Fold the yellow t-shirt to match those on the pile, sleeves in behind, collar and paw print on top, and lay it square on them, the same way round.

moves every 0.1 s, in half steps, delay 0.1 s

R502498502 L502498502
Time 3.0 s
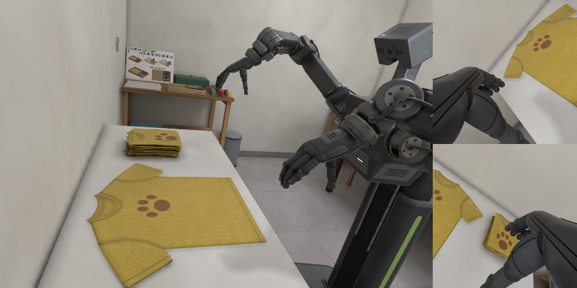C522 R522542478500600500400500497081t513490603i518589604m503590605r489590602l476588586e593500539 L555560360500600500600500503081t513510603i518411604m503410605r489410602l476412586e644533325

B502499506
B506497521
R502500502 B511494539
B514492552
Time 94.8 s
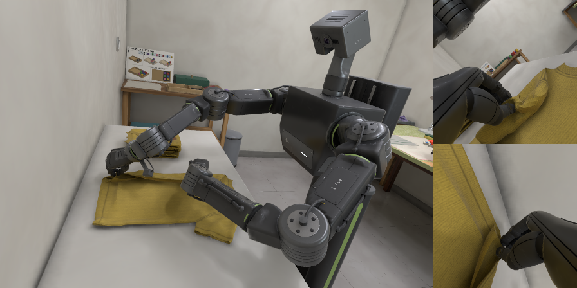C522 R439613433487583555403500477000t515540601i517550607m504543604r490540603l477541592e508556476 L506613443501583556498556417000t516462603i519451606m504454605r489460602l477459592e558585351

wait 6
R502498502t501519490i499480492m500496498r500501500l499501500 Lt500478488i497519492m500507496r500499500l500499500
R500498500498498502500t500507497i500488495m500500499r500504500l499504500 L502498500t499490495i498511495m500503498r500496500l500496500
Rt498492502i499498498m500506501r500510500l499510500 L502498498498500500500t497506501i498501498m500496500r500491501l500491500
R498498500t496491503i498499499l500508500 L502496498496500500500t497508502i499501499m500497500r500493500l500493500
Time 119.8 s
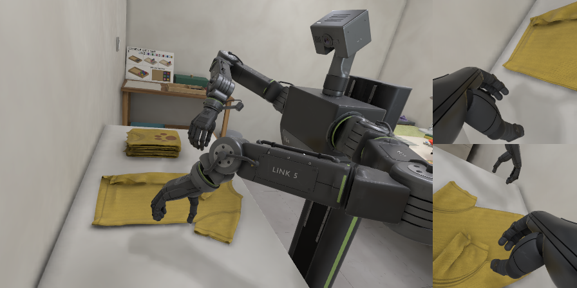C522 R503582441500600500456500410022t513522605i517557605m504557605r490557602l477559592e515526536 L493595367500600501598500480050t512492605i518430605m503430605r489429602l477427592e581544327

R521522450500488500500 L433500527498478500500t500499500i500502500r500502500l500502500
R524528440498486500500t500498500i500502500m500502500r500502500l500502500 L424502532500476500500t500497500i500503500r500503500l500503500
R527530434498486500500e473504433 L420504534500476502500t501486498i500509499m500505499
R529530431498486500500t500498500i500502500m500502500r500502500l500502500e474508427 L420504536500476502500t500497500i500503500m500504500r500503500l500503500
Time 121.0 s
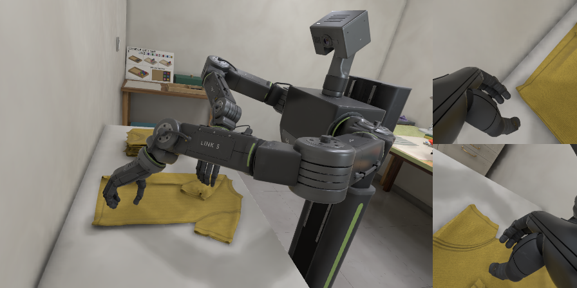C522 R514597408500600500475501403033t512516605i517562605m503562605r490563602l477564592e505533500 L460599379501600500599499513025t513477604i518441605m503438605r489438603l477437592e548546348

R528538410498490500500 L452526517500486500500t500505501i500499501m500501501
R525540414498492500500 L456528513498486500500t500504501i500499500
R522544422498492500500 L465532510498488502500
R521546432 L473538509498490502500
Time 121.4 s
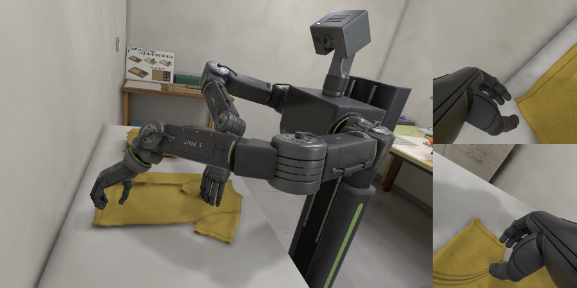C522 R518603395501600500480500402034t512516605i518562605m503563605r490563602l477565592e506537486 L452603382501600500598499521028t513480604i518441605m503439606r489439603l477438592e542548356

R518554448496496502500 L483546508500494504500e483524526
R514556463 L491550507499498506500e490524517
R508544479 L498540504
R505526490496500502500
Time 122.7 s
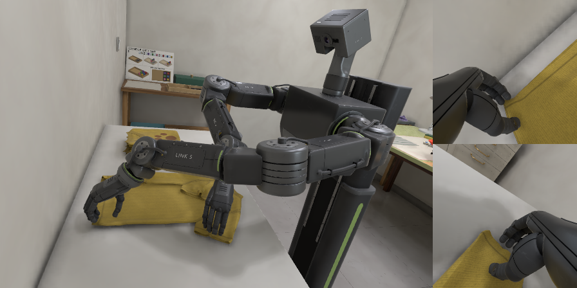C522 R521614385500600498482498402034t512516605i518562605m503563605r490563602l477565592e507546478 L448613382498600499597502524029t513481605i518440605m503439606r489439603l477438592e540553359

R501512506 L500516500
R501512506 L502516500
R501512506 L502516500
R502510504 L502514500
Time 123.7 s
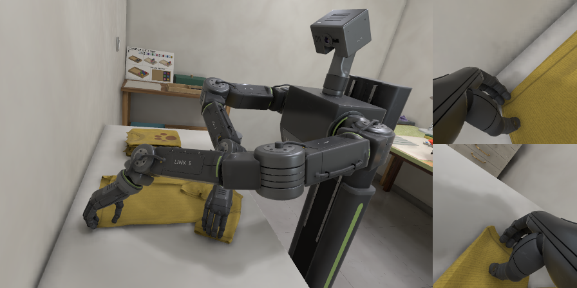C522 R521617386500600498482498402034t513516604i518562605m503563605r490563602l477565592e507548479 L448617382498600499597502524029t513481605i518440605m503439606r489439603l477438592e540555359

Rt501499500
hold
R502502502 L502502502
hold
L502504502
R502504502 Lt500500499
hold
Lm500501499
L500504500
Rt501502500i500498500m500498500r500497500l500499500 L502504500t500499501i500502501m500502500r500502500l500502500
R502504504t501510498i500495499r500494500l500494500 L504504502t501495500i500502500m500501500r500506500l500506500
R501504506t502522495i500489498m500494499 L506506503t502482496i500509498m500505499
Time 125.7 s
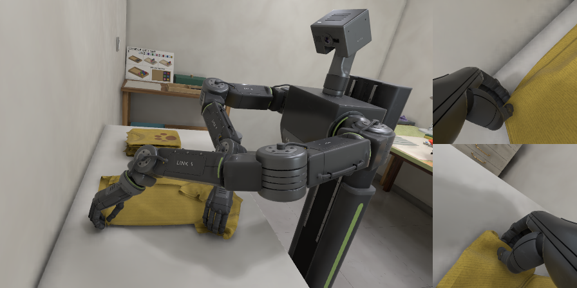C522 R521617389500600497482497402000t514540599i518552604m503552604r490550602l477551592e506548481 L450617383498600499597503524000t514462600i518450604m503451604r489451603l477450592e541556358

R503506512t502516492 Lt502482491m501507498r500503500l500503500
Rt502517491i499484494m501492498r500498500l500499500 Li499516494
R501506506m500492497r500498500l500499500 L506506501t502481490i500517494m501507497r500502499l500502500
Rt502517491i499483494r500498500l500498500 Lm500508497r500502499l500502500
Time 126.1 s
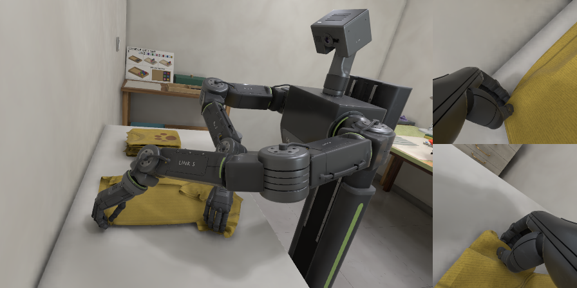C522 R522617390500600497482497402000t514540600i518551605m504551605r490548603l476549592e506549482 L451617383497600499597503524000t514462601i518450605m504451604r489454602l477453592e541555357

Rm500492497 Li499517493
Rt502518490i499483493r500498499 Lt501479489r500502500
R502506502i498483493m501491497 Li497517493m501509497l500501500
Rt502519490l500499500
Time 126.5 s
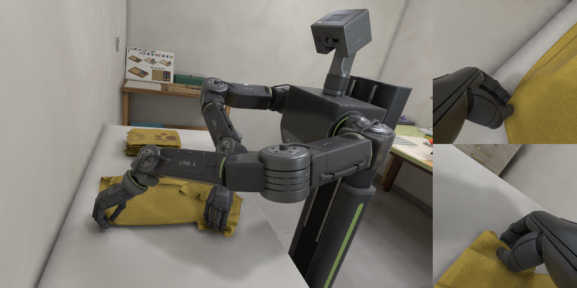C522 R522617390500600497482497402000t515539600i518551605m503551605r489546602l477547592e506548483 L451617383497600499597503524000t514462601i517450605m503452605r489456602l476454592e542555357

Ri498482493 Li499518492m501509496r500501500l500501500
Rr500499500 Lt501478488r500501500l501502500
R500506502m500491496r500498500 Li497519492
Rt503520489i501481492l500499500
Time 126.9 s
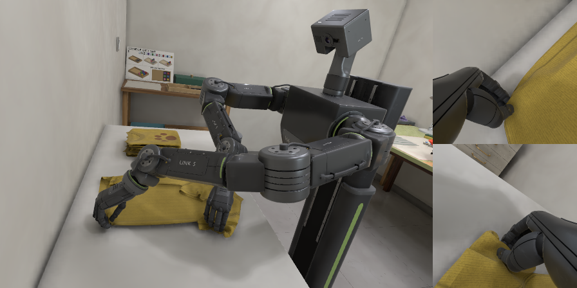C522 R522617390500600497482497402000t513539601i516551606m504550605r489545602l476546592e506548482 L451617383498600499597503523000t514462601i516450605m503452605r489457602l477456592e542555357

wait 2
Lm500509496
Rm500490496r500499500
Lr500501500
R502502502502498500500 L502506502t502477487
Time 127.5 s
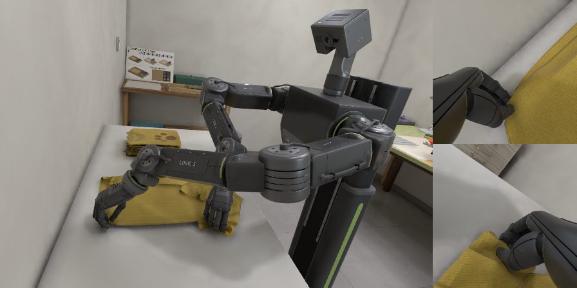C522 R522617390500600497482497402000t515539601i519550606m503549605r489544602l476545592e506548483 L451617383497600499597503524000t514462602i517450606m502453605r489458602l477457592e542555357

R502492504t502521488i497481492 L504498502
R499480506500496502500r500499500 L504488504498500496500
R499468510500494502500l500499500 L504480504497500494500
R499460512498492502500 L503474506495500493500
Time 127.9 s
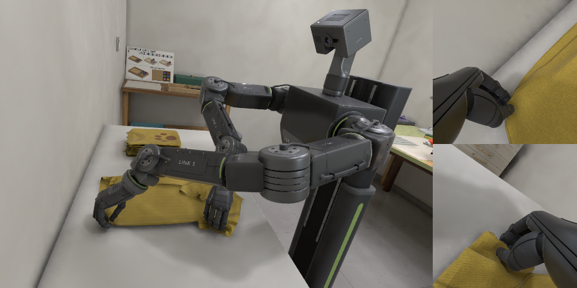C522 R521615391499600497483497401000t514539601i519550606m503549605r489544603l476545592e506547483 L451616383499600499597501524000t514462602i517450606m502453605r489458602l477457592e541555357

R498456518496488502500 L503472506490500495500m502509495
R498456522494486501500 L503474508488500495500
R497454528490482501500r500499500 L503476510486500495500
R495456532486478501500 L501478510482500496500t502477487
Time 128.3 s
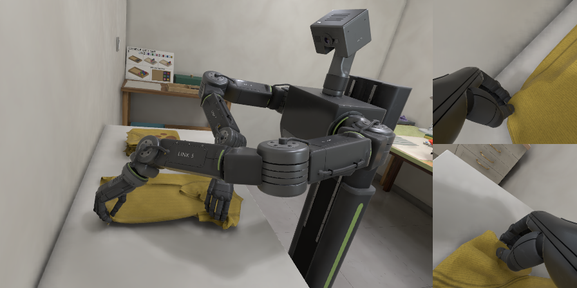C522 R521609393499600495490495401000t514539601i519550606m503549605r489544603l476544592e505542488 L452612383502600493597500524000t515462602i518450606m504452605r489458602l477457592e540552359

R494458536482476500500 L503480512480500496500
R494464540480476500500 L502484516480500496500
R491470545480476500500 L500486516478500496500
R491478551480476498500 L500488518478500496500
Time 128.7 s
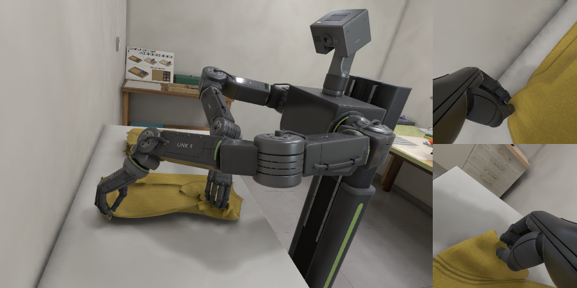C522 R519603399500599485503485401000t514539601i519550606m503549605r489543603l476544592e504540498 L452610385504599483597500524000t515462602i518450606m505452605r489458602l477457592e538550362

R488482555480476498500 L498488520479500494500
R488486557480476498500 L498490522477500493500
R488490557478478498500 L498492522477500493500
R488494557478478496500 L497494524476500495500
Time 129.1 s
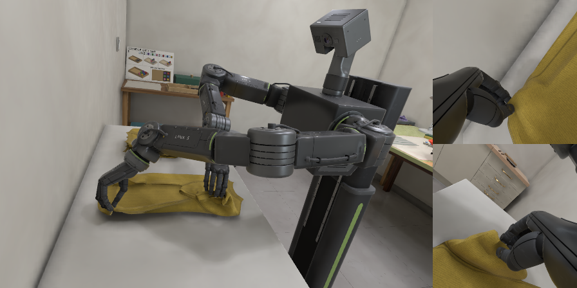C522 R517600407503597475515474405000t514539601i519550606m503548605r489543603l476544592e504539510 L451608388507596472597499524000t515462602i518450606m505452605r489458602l477457592e535549368

R488500555478478496500 L497498524476500495500
R488506555478478496500 L497500524476500495500
R488512553478478496500 L497500524476500495500
R488516553479478494500 L497500524476500495500
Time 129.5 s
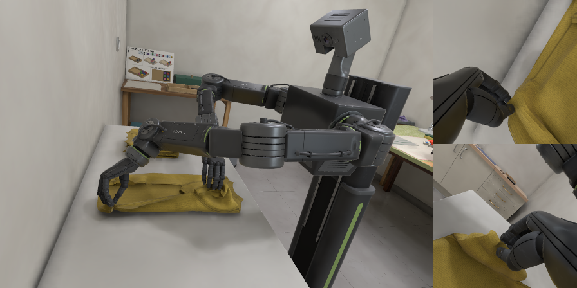C522 R515601415509593465525463410000t515539601i519550606m503548605r489543603l476544592e507553523 L450608391510591460597500524000t515462602i518450606m505452605r489458602l477457592e532549375

R489518551481478494500 L497502524477500493500
R491520547481480494500 L498502522479500494500
R491520543483480494500 L498504522480500496500
R492522539483482494500 L498504522480500496500
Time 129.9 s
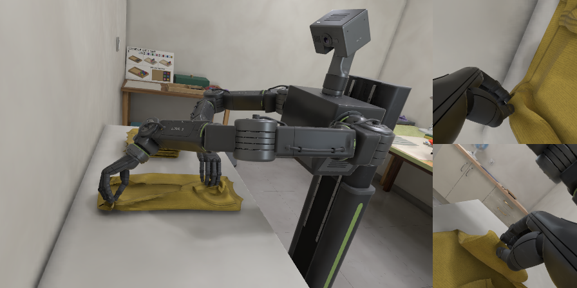C522 R514603421516589458532455417000t515540601i519550606m503548605r489543603l476544592e510565529 L450608394512586451597499524000t515462602i518450606m505452605r489458602l477457592e531550381

R492524535485484494500 L498506520480500496500
R493522531486486495500 L498506518484500496500
R496516520 L501504512
R499508510 L501502506494500499500
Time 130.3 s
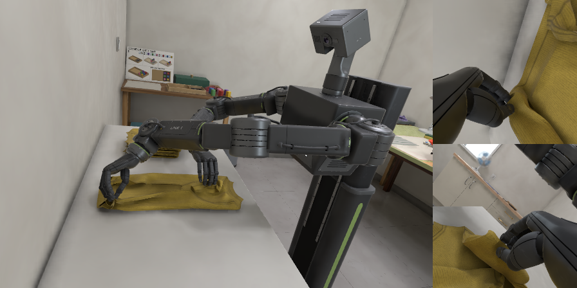C522 R513607427523584452537446424000t515540601i519550606m503548605r489543603l476544592e516575534 L449609397514581443597500524000t515462602i518450606m505452605r489458602l477457592e529552390

hold
hold
hold
hold
hold
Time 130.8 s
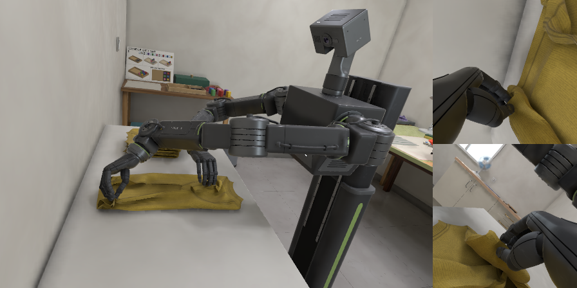C522 R512607427524584451538446425000t515540601i519550606m503548605r489543603l476544592e516576534 L449610397514580442597500524000t515462602i518450606m505452605r489458602l477457592e529553391

hold
R502498496 L504498496
hold
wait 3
R502502502 L502500502
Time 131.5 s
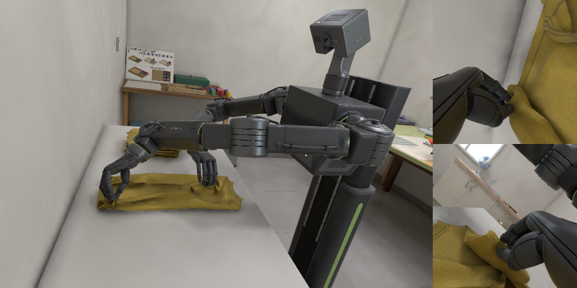C522 R512607427524584451538446425000t515540601i519550606m503548605r489543603l476544592e516576534 L449610397514580442597500524000t515462602i518450606m505452605r489458602l477457592e529552391

R501502506498498500500 L502500504
R501504510e500500504 L501502508e501518512
R499504514498496500500 L501502508e501522508
R499506514 L501502508498500500500
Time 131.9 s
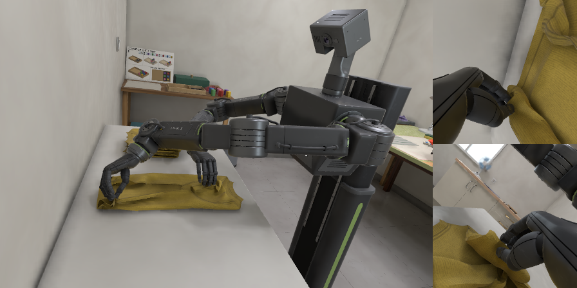C522 R512608428524584451538445426000t515540601i519550606m503548605r489543603l476544592e516576534 L449610398514580442597500524000t515462602i518450606m505452605r489458602l477457592e529554392

R498506516500496498500 L501502508
R498506516 L501502510
R498506516498496498500 L501502510e503518514
R499504514 L501502508
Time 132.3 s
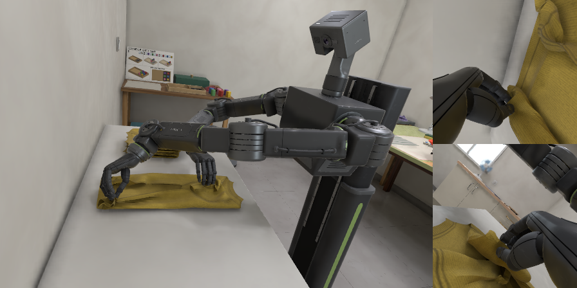C522 R512609431526583451539445426000t515540601i519550606m503548605r489543603l476544592e517576536 L448610399515579441597500524000t515462602i518450606m505452605r489458602l477457592e529556394

R499504512 L501502508498500500500
hold
hold
hold
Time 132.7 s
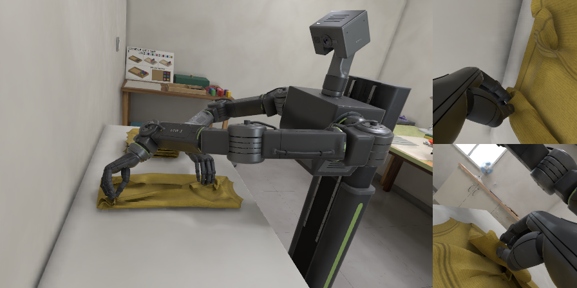C522 R511609432527583451540444427000t515540601i519550606m503548605r489543603l476544592e517577536 L448611400515579440597500524000t515462602i518450606m505452605r489458602l477457592e529557395

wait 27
R500500500
R496500500 L502500498502500502500
R492500501 L502500500
R488500501 L502500500504500502500i499520491
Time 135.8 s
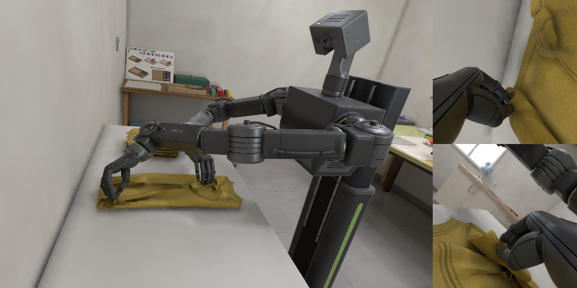C522 R511609433527583451540444427000t515540601i519550606m503548605r489543603l476544592e517577536 L448611400514579440597500524000t515462602i518450606m505452605r489458602l477457592e529558395

R488500501 L502500500
R488500501i498480492
L502500498502502500500
Rt502520488
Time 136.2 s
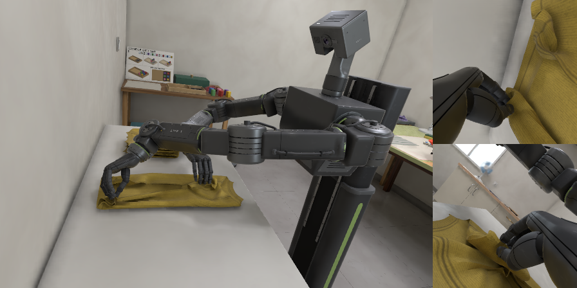C522 R509610433527583451540444427000t514541601i518550606m503546604r489543603l476544592e517577536 L448611401514580441597500524000t514462602i515450606m504452605r489458602l477457592e529558395

Ri499480491m500493497r500499499l501499500
Rt503521488
Ri498480491
Ri494483492r500499500
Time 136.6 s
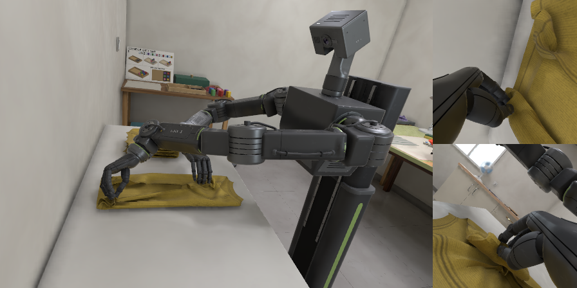C522 R508610433527583451540444427000t515542600i524547605m502545604r489542602l477544592e517577536 L448611401514580442597500523000t514462602i515450606m504452605r489458602l477457592e529558394

Rl500499500
Ri498481491
Rm502492496 Li501519492
R502498498502500500500t503513493i501483493m502494497r500501500l500501500 L502498500t502482491i501518493m499508497r500499500l499499500
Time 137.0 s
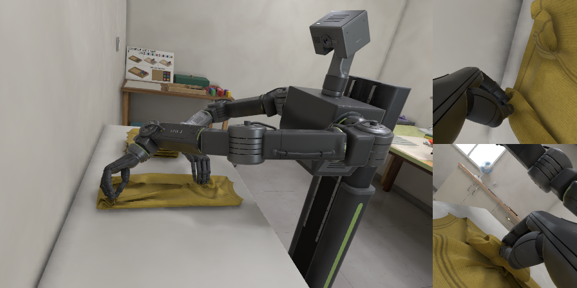C522 R508610433527583451540444427000t513543600i518550606m502546605r489541602l477543592e517577536 L448611401514580442597500523000t514462602i515450606m504452605r489458602l477457592e529558394

R502498500t500501500i497491497m501498499r500504500l500503500 L500498500502498500500t499495498i499509497m499503498r500495500l499496500
R502496500504500500500t498486504i497501499m501506500r500509500l499513501 L498498500t496507502i497501499m499498500r500491500l499491500
R502496502506500503500t498487504i498499499m501503500r500506500l500507500 L498498500t498508502i502501499m500498500r500494500l499494500
Rt499480504i498504499m501508500r500508500l500508500 L498496500504500500500t498514502i502496499m500493500r500492500l500495500
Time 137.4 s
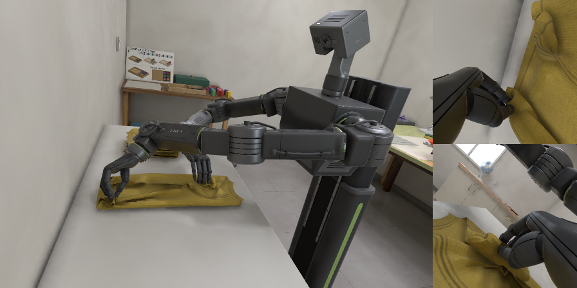C522 R508609433527583452540445427000t513537602i518550605m503548605r489547602l476550593e517576536 L447611401514580442597500524001t514465603i517451605m503452605r489452602l476451592e529558396

R502496502506500503500t500491502i499502500m500502501r500503500l500501499 L498496500t499507501i500498500m500498500r500498500l501498500
Rt500492500i500507500m500507500r500507500l500505499 L498496500504500502500t500507500i500494500m500494500r500494500l501493500
R502496502506500503500t500499500i500502500m500501500r500503500l500502499 L496498500t500501500i500497500m500498500r500497500l501496500
R502496502506500503500t500495500i500506500m500506500r500507500l500508500 L496498500504500502500t500505500i500494500m500494500r500493500l500493500
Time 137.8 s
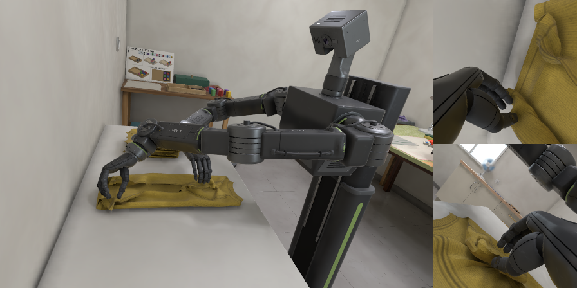C522 R508609434526585454540447425018t513524605i518554605m503554605r489553602l477555592e516575536 L446611401514581444597500524016t512475604i518447605m503447605r489447602l477445592e529558396

R500496502506500505500t500499500i500501500m500502500r500502500l500503500 Lt500502500i500498500m500498500r500498500l500498500
Rt500494500i500507500m500507500r500507500l500507500 L498496500t500506500i500494500m500494500r500494500l500494500
R502496500504500502500t500491500i500509500m500509500r500509500l500509500 L498496500504500500500
R502496500504500502500l500508500
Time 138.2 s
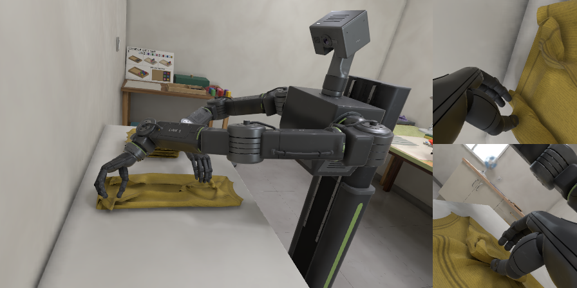C522 R508609434524587456541450424027t512520605i518559605m503559605r489559602l477561592e516574536 L445611401513582445597500524025t512479604i518442605m503442605r489441602l477440592e529558397

hold
hold
hold
hold
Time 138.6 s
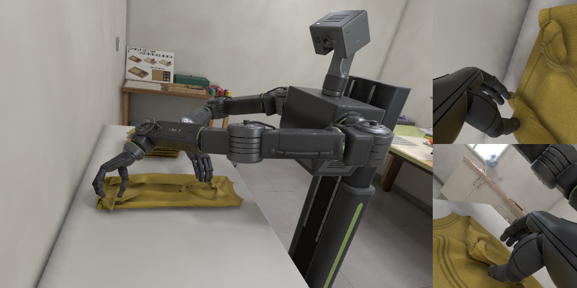C522 R508609434523587457542451423040t512513605i518566605m503566605r489566602l477567592e516573536 L445611401513583446597500524030t512482604i518439605m503439605r489439602l477438592e529558397

hold
R502492502508502505500 L502488502508500503500
R502484504515504508500 L501480506517500506500
R501476506523508512500 L501472506527500507500
R504472504529510513500t500499500i500501500m500501500r500501500l500501500 L503468506533500510500
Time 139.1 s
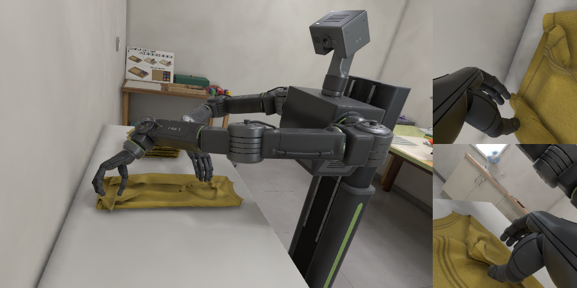C522 R507607435520590462542457420040t512513605i518566605m503566605r489566602l477567592e515570537 L445609402512587451597500524030t512482604i518439605m503439605r489439602l477438592e529557394

R504470502531512515500e482432498 L504466500537500510500
R504470498533514516500t500498500i500502500m500502500r500502500l500502500e481428492 L504464496539500510500
R504470496533516516500t500497500i500503500m500503500r500503500l500503500e481426488 L507464495541500510500
R505470494533516514500m500502500e482430482 L509464493541500508500
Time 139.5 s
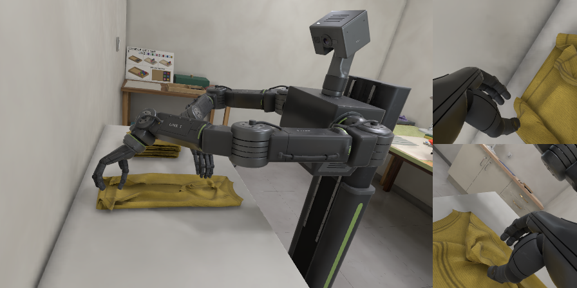C522 R507603436510597477538475411044t512511605i518568605m503568605r489568602l477570592e512559536 L445604403507595469597501524030t512482604i518439605m503439605r489439602l477438592e530554384

R506472497531516513500t500495500i500505500m500505500r500505500l500505500e483432474 L511466489539500508500
R506472497531516511500t500498500i500502500m500502500r500502500l500502500 L511468489539500508500
R506476497529516511500t500494500i500506500m500506500r500506500l500505499 L513472487535500510500
R506478497525516509500 L513474487533500508500
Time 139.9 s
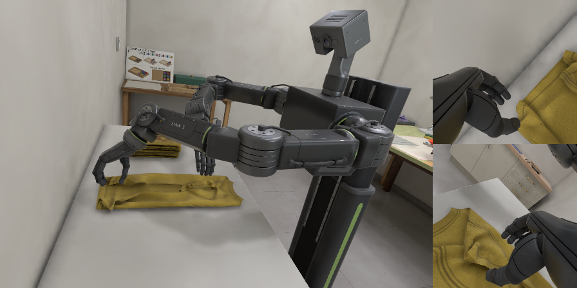C522 R508599436503600493532492406052t512507605i518572605m503572605r489572602l476574592e510549533 L446600402502599489597500524030t512482604i518439605m503439605r489439602l477438592e533553373

R504484496517512506500 L511482489523500507500
hold
hold
hold
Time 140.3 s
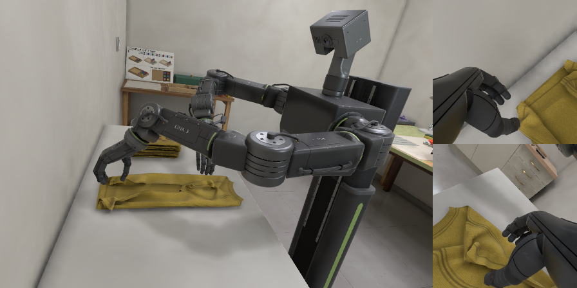C522 R508597436500600500527500404059t512504605i518575605m503575605r489576602l476577591e509545530 L447598401500600500597500524030t512482604i518439605m503439605r489439602l477438592e535554368

L502498500
hold
Rt500498500i500502500m500502500r500502500l500502499 L502498498i500499500
R505500494504500502500 L505502494i500500501
R505500490510500503500t500497500i500503500m500503500r500503500l500503499 L507504489t500499500i500501500m500501500r500501500l500501500
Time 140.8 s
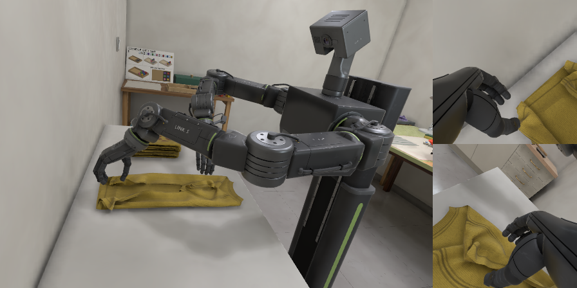C522 R508597436500600500527500404062t512502605i518577605m503577605r489577602l476578590e509545530 L447598401500600500597500524030t512482604i518439605m503439605r489439602l477438592e535554368

R508500485514500503500t500497500m500503500 L510508481t501495500
R508502481516500504500t500497500i500503500m500503500r501503500l500502499 L510508477t500499500
R508502479517500506500t500497500i500503500m500503500r501503500l500502499 L511510475t500496500i500503500m500501500r500501500
R508502479519500506500t500497500i500503500m500503500r500503500 L513510475t500501500i500501500l500501500e508500483
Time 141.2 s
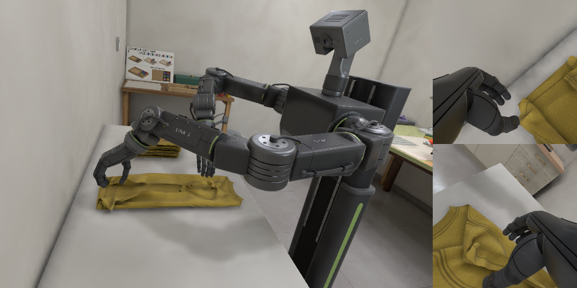C522 R509598433498600508527508404069t512499605i518580605m503580605r490580602l476581589e507542525 L448599398500600500597500524026t513479604i518441605m503440605r489440602l477438592e537555365

R508500479519500506500t501496500i500504500m500504500r500504500l500503499 L513510475t500497499
R510502479519500506500 L513510473t500501500i500499500r500501500
R508502477519500506500t500496500i500504500m500504500r500504500l500503499 L513510473i500500501m500501500
R510502477519500506500r500503500 L513510473i500501500l500501500
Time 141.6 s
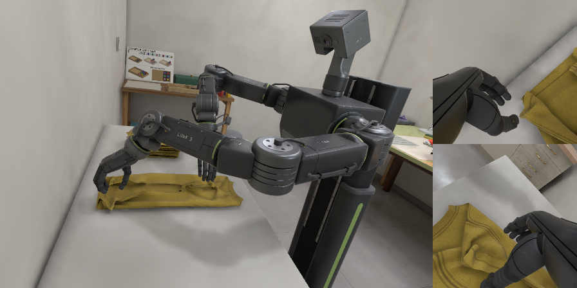C522 R510598430495598518526519405078t513494605i518585605m503584605r490585602l476584588e506539517 L449601394500600500597500524025t513478604i518441605m503441605r489441602l477439592e539555362

R508502479519500506500t500497499i500503500m500504500r500504500l500503498 L513510475t500497500
R508500479519500506500 L512510477t500500501m500501500r500501500
R508500481517498506500t500497499i500502499m500503500r500503500l500504498 L512508477500500498500t500497500i500502500
R508500483515500506500m500502500 L510508481t500502500i500500501
